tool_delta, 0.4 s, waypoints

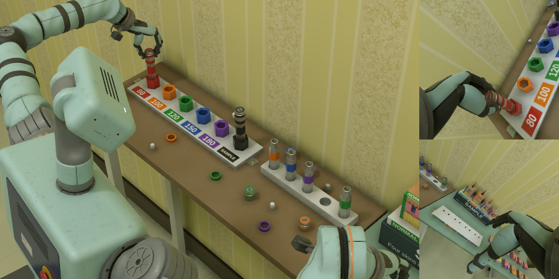R 207 907 633, 0 100 0, 82 0 57, 81, tips 13 -10 103, 18 89 104, 3 90 105. L -222 1114 1579, -1 100 -1, -92 -1 -40, 19, tips 14 -24 104, 21 -56 105, 5 -55 105. Base. Camera 1237, -3 67 74, 100 5 0

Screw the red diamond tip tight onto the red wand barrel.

R501501500500500500500 L500499500501500579485t500483495i499509498m500508497 B500500500
